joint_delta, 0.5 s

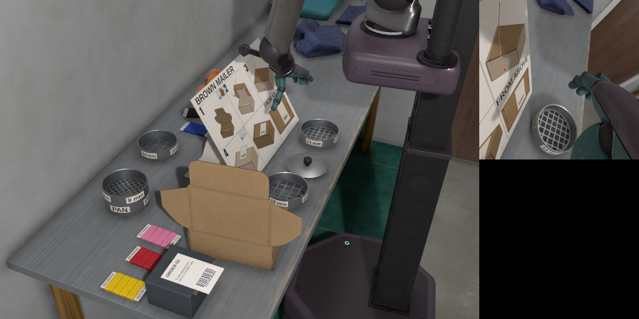R joints -54 56 -25 125 -10 32 146, 301 26 184, 0 -5 -100, -21 -98 5, 96, tips 15 -33 109, 21 127 110, 4 127 111, -12 128 107, -29 120 89. Torso joints 901. Base. Camera 35 1350 956, 24 -77 -59, -96 -29 -1

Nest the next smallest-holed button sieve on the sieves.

R684641557530604337514500t499500500i500500499m500500500l499502497 B500500500
